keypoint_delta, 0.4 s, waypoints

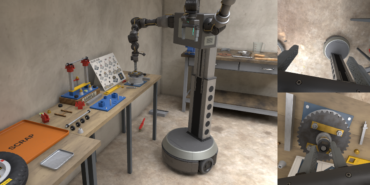R -33 627 2359, 1 100 1, 7 1 -100, 30. L 334 245 1664, 0 100 0, -53 0 85, 110. Base. Camera 785, 0 35 94, 100 0 0

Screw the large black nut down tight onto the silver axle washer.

R500500500457500479542499520 L500500500 B500500500
